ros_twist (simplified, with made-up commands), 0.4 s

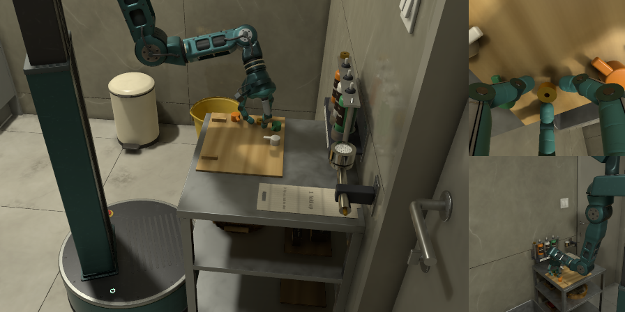R 440 -136 25, 8 -3 -100, -13 99 -5, 35, tips 0 -26 152, 22 13 152, -22 13 153. Base. Camera 53 -1251 773, 21 77 -60, 97 -26 1

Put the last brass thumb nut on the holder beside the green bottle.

twist: {linear: {x: 0.000, y: 0.000, z: 0.000}, angular: {x: 0.00, y: 0.00, z: 0.00}}
gripper: {position: 0.019}
thumb: {thumb_x: 0.000, thumb_y: 0.017, thumb_z: 0.000}
index: {index_x: -0.015, index_y: -0.008, index_z: -0.001}
middle: {middle_x: 0.014, middle_y: -0.008, middle_z: 0.000}
cmd_vel: {linear: {x: 0.000, y: 0.000}, angular: {z: 0.000}}
